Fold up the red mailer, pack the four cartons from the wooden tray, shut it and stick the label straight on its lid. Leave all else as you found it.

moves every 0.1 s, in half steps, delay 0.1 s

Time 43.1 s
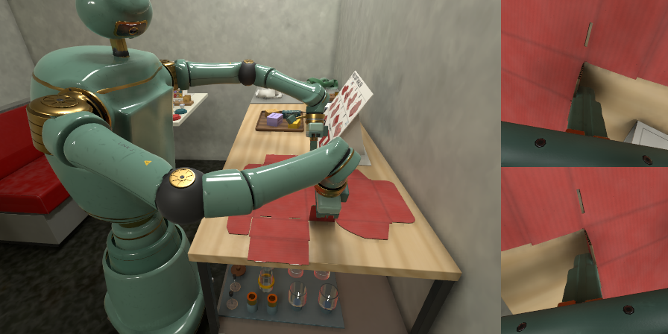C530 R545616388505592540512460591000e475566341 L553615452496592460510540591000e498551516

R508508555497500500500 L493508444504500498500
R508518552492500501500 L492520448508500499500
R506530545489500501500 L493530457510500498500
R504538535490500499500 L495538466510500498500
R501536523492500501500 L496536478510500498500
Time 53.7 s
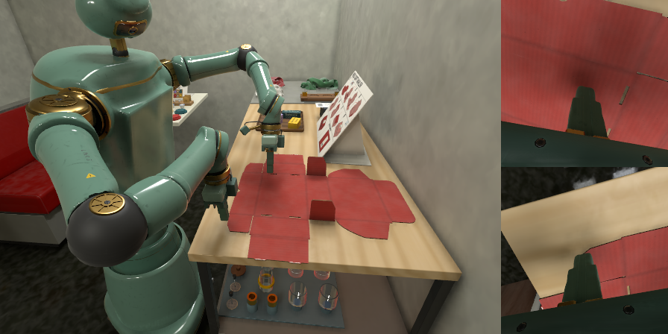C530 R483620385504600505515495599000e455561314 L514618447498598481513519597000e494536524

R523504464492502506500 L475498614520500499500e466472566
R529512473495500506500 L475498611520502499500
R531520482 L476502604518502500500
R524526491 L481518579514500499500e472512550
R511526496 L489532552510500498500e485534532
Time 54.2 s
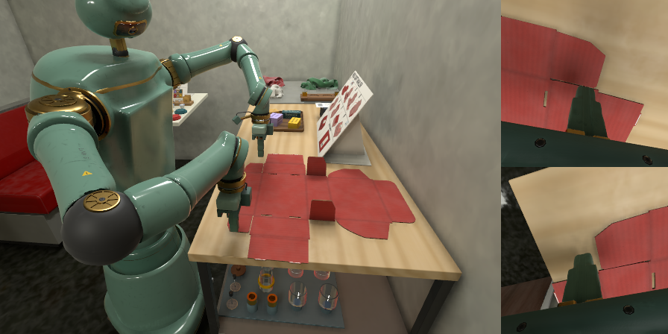C530 R490623378499600500515500599000e455562315 L508618475500600497514503599000e485534540

R503522497 L493538526e497532513
R500518500 L498536509e505526497
R499514502 L499530502
R500512500 L499522502
R498506499 L499510502
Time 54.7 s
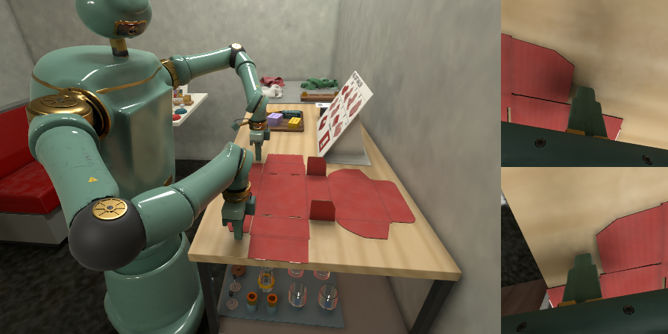C530 R491628377499600500515500599000e455565316 L507627480500600500514500599000e485540542

hold
L498500499
hold
R499502502500500500500
R502500507 L498500493
R504500514500498500500 L499502486
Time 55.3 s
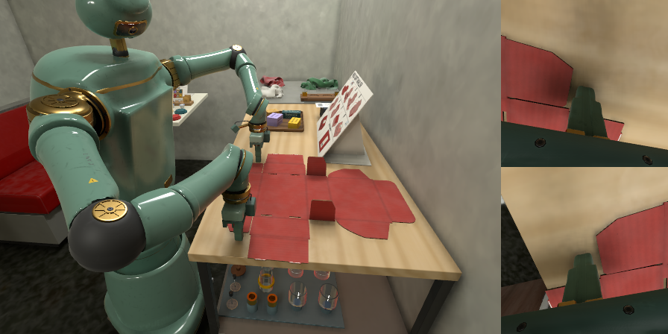C530 R491629378500600500515500599000e455565316 L507628480501600500514500599000e486540541

R506500521 L499502480
R503498521 L497500479
R502490513 L498492485
R502482513 L498482487
R501472517 L496472486
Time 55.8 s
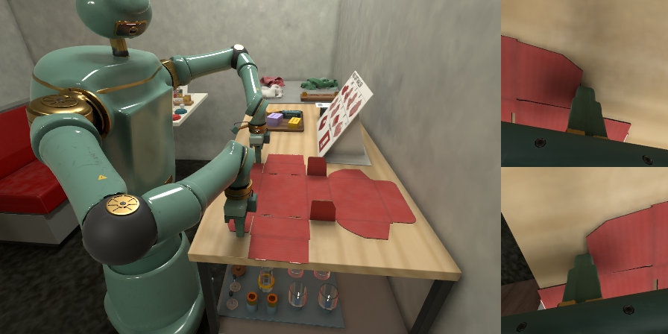C530 R492628380499600498515502599000e458565318 L507627477501600502514498599000e487540539

R500468518 L496468483
R500466518 L497468482
R501468520 L497470482
R503472521 L497472479
R501476520 L497476479496500502500
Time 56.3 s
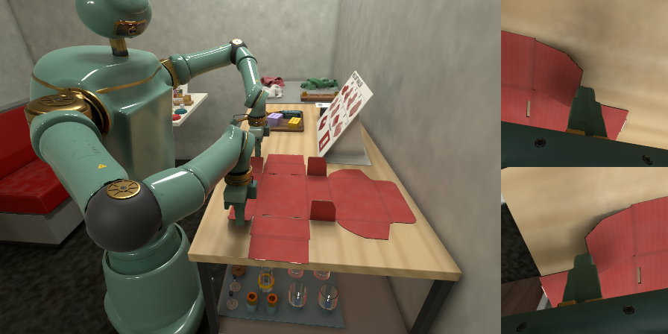C530 R493619383500600499515501599000e461559319 L506618474500600501514499599000e487534538

R500478506514500496500 L498480493485500502500
R498484490522500496500 L501484508476500503500
R496488486518500497500 L499490513483500501500
R497494495 L500494506
hold
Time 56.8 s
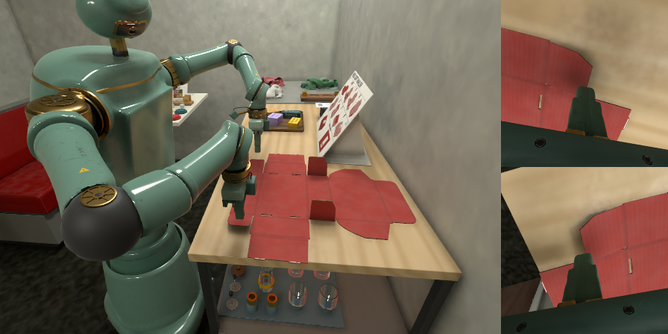C530 R492615382501599510515490598000e455559314 L506615475499599490514510599000e482536545

hold
R496528483515500498500 L509528524483502504500
R494556468531502495500 L514556542468504506500
R494564476538502493500 L511564533462502507500
R498550496535500493500 L503550508466500505500
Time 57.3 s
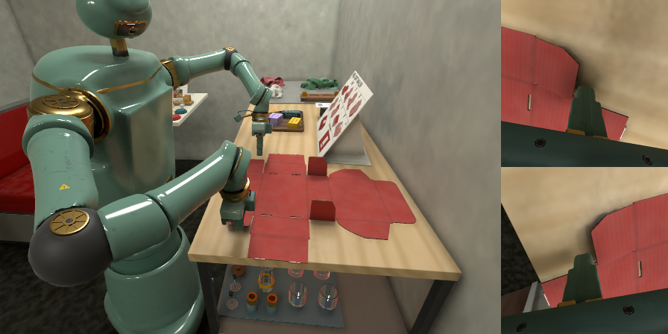C530 R492624378504596528515472595000e443566308 L509624480495596472515529595000e475546554

R504528520521500494500 L496526480479500503500
R507502538508502497500 L492502461
R507480541 L492482458
R506462532 L495462466
R506456545 L490454457
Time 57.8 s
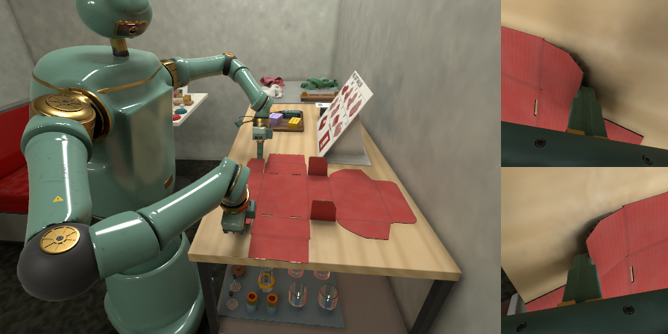C530 R493624384506593536515463592000e442568309 L508624475495593464514537592000e475548553

R509462550 L491462450
R510468549504500498500 L493468451496500502500
R509474550507500498500 L491474450493500502500e520486477
R508484552 L488484447494500500500e525488469
R509494553 L489496445e529492464
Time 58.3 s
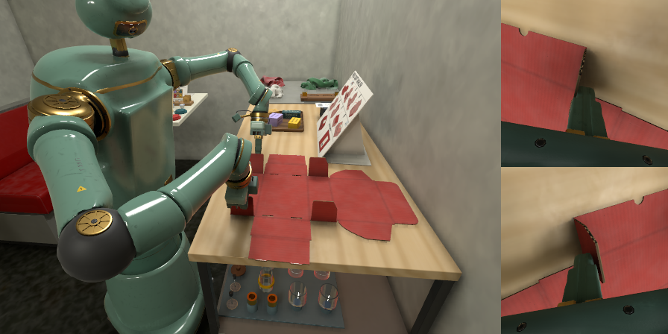C530 R495616397506592539515460591000e452567314 L506616462494592461514540591000e481544548

R509510553497500500500 L491510447503500500500
R508520552493500502500 L491520450507500498500
R507530543492500501500 L490532457510500498500
R504538535492500501500 L492538467510500498500
R503536524492500501500 L496536478507500498500
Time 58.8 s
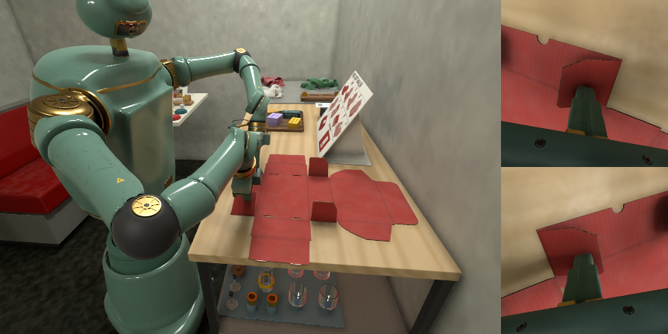C530 R497622411505594534515466593000e464571326 L504622448494594467515534593000e492544532

R501530514492500501500 L498528487505500497500
R500520506 L498520496504500498500
hold
R497484492506500500500 L499484510496500502500
R494458476511500499500 L501458523489500504500
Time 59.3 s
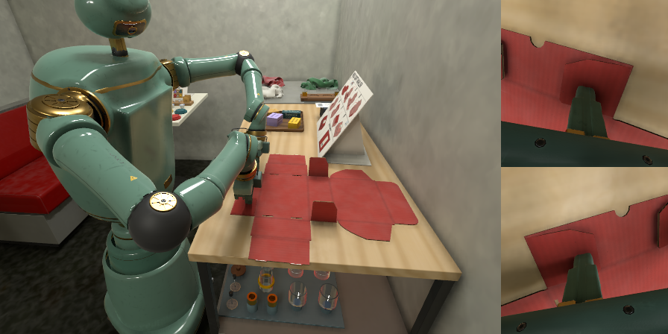C530 R497625412505595532515468594000e465572328 L503625447495595469515532594000e493545530

R491446455515500498500 L506444542485500502500
R488454441515500498500 L507452559485500502500
R487476433 L512476569
R484494433 L517494565
R469506444493500502500 L534502549
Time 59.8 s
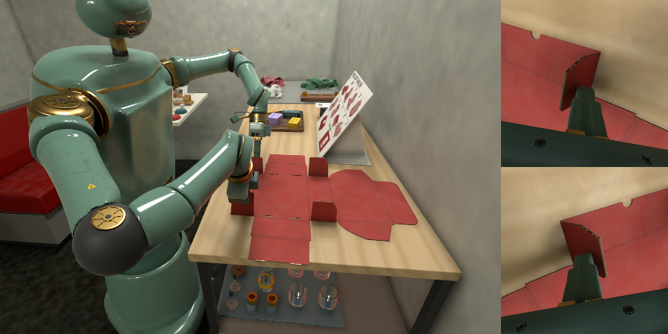C530 R495616397507591540514459590000e452567314 L506616462494591460514541590000e481544548

R452510461485500502500 L554502526
R441512488476500497500 L565506490
R438514513472500489500 L564510455
R444514531472500486500 L552514429e554502420
R454514540476502487500e555514546 L538514414
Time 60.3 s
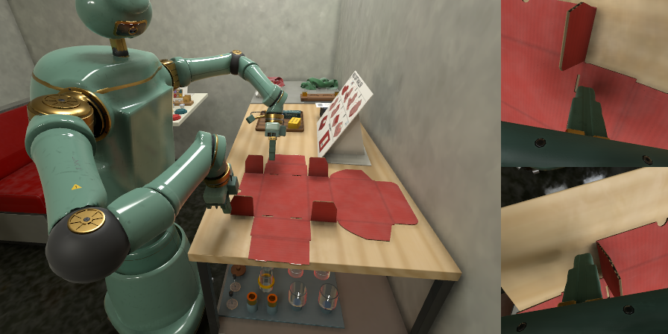C530 R482619394511596524513475596000e450565312 L520617459493591460514541590000e485546542

R474512541485502492500e554518547 L519514408
R493512539 L505514406
R501506523 L498514405
L494512404
L490514406
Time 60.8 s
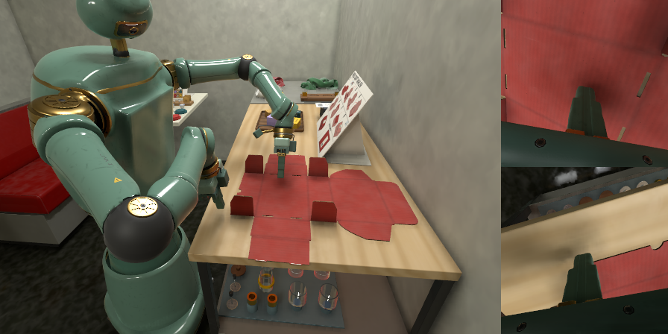C530 R478622402516598515513483598000e461569322 L524622432493591460514541590000e498548517

R499500502 L490512409
L494510422
L493508441
L495504466
hold
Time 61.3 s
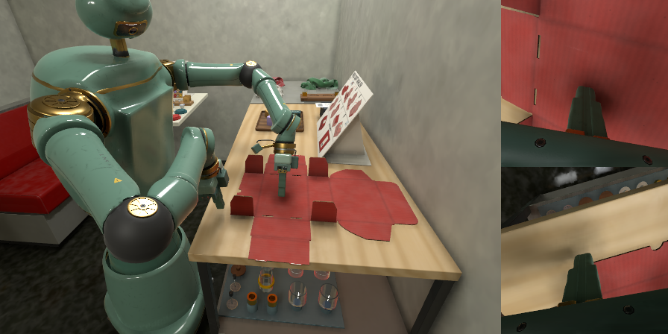C530 R478622402516598515513483598000e461569322 L522624415493591460514541590000e501551501

hold
hold
L501508496501500498500
R501498498 L502518491e500506484
R515498492 L502524494e499510486
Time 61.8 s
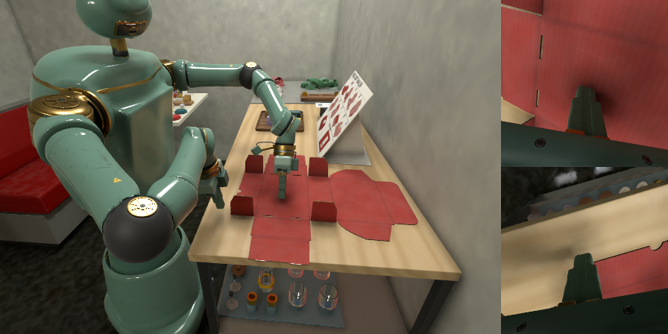C530 R478622402516598515513483598000e461569322 L523626413494592460514540590000e501552499

R529498488 L501522498
R528496490 L500522500
R521490494
R517482496502502501500
R515478498500502503500
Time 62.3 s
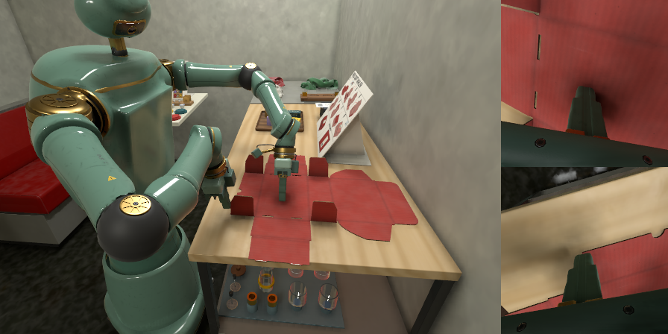C530 R483620401515598515514482597000e460567321 L523627413494591460514541590000e501552499

R522474496500500503500
R528472495499500504500
R536470492498500506500
R496508502501500498500 L500502500500500500514
L500502500500500500505
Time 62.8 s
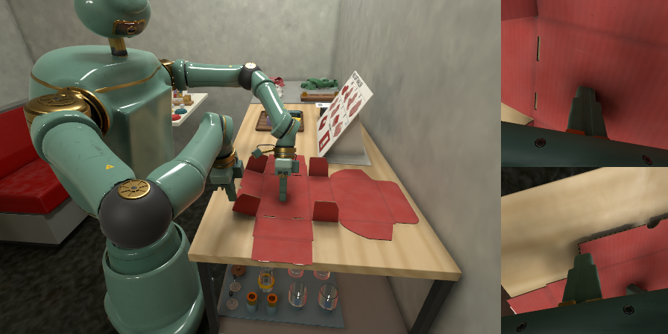C530 R487613400511598515514483598000e463562322 L523627413495591459514541590000e501552499

L499506502502500501500
hold
R500500500
L497504500
L499502502
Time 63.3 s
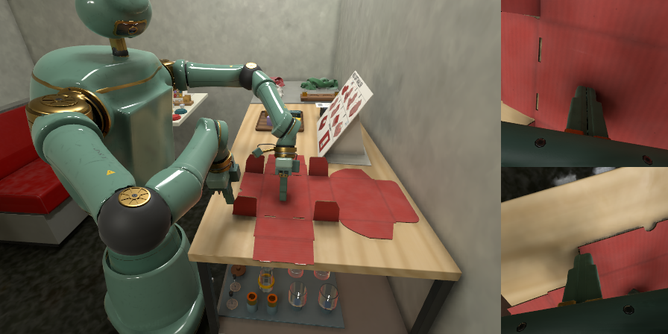C530 R485617400513598516514482597000e461564321 L523626413494591459514541590000e501552499

L499500502
hold
L500504500
L498508499
L498512499
R501500498 L498514499
R505502494498496499500
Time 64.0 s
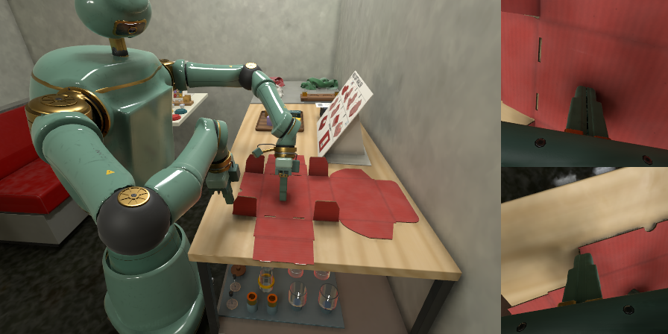C530 R485616400513598516514482597000e461564321 L523626413494591459514541590000e501552499

R512502489498494499500
R519492490499496502500
R528482493499500504500
R535478493496500505500 L497514500
R541478493493500505500
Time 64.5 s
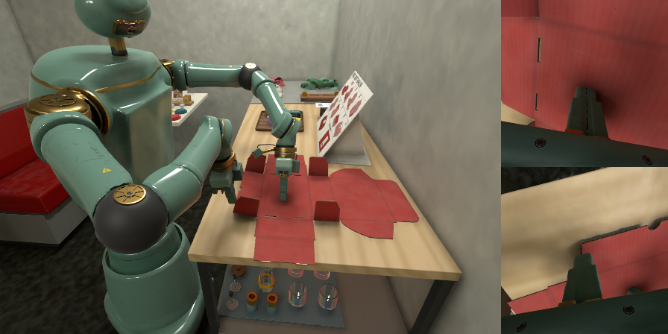C530 R488614399510598515512484598000e462561321 L524626413495591459514541590000e501552499

R549480493490502505500
R559482490490502505500
R565490490489502506500
R566500489489500506500
R564514487493500508500
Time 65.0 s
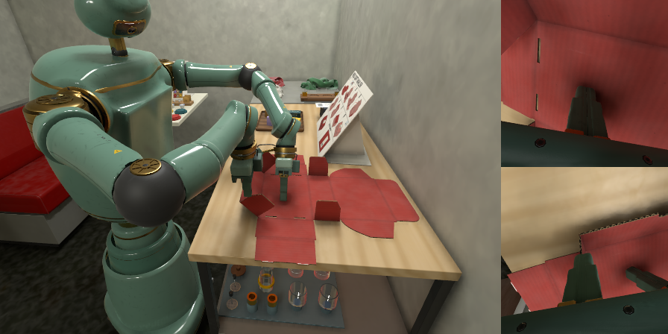C530 R501608397504600507513493599000e470555328 L524626413495591459514541590000e501552499

R553520488
R501512498501500498500
R448498508504500493500e482508479
R427502510507500492500
R437514511508500494500
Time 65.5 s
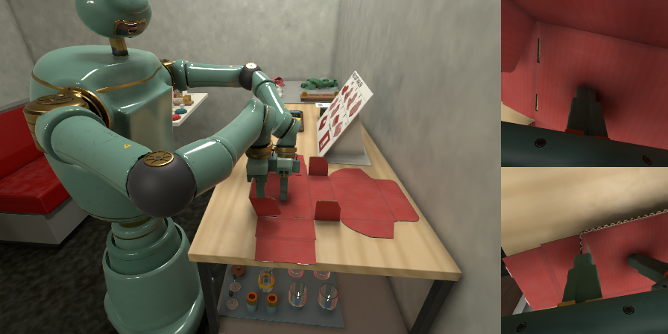C530 R502608397505600507513493599000e468556327 L524626413495591459514541590000e501552499

R445520511508498494500
R448522505510498495500
R451524481510500495500
R460522457508500494500
R508514443504500493500
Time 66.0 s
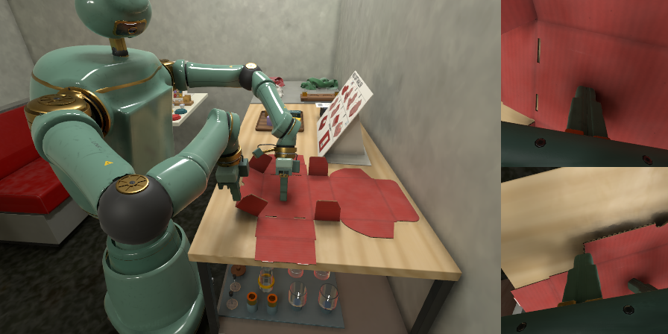C530 R488613395511598514512484598000e457561317 L524626413495591459514541590000e501552499

R560508441501500490500
R590508452499500492500
R600508465
R605506478497500497500
R608506486
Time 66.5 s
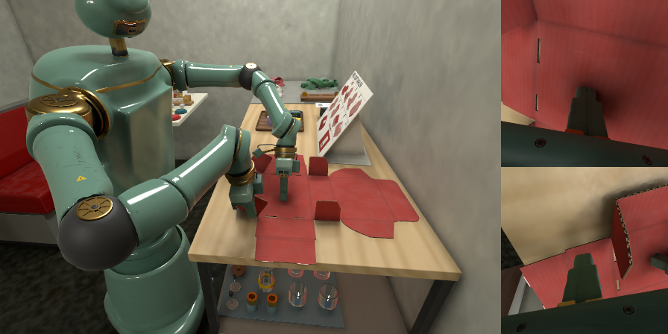C530 R506616383516597515511483598000e456563316 L524626413495591459514541590000e501552499

R608508489
R608508489
R608506489
R609506491
R609506491
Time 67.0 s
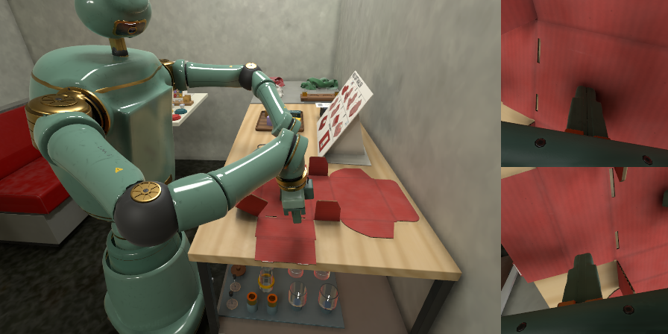C530 R534618380516598515511483598000e469565330 L524626413495591459514541590000e501552499

R607506493
R601508509500500497500
R591510529
R565508541
R540506543
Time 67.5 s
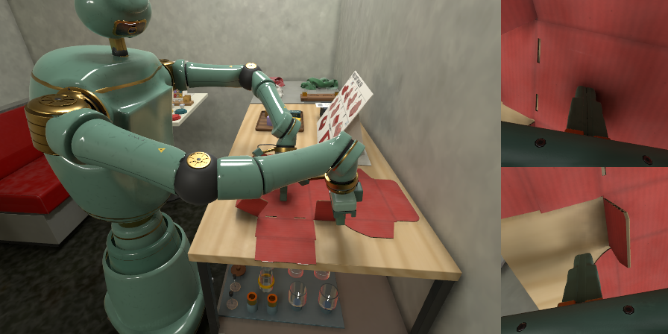C530 R558620381516597516511483598000e480564352 L524626413495591459514541590000e501552499

R519502527
R508500512
hold
hold
hold
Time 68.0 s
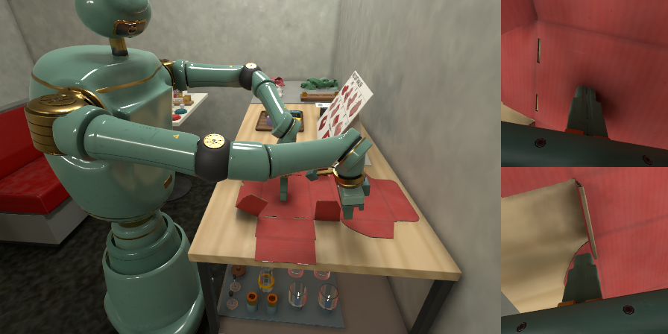C530 R563621387517597515511483598000e483563363 L524626413495591459514541590000e501552499

hold
R495500512500498500500
R490498523500496500500
R489494519500496497500
R486490507
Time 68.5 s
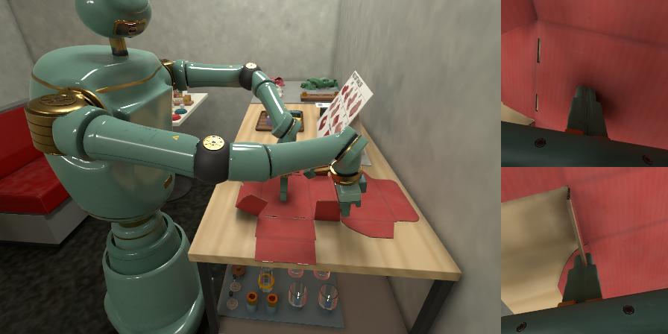C530 R562621390517597515509483598000e483563362 L524626413495591459514541590000e501552499

R486486501500500497500
R485482502501500496500
R480476504500500494500
R473472503498498493500
R466472505495500493500
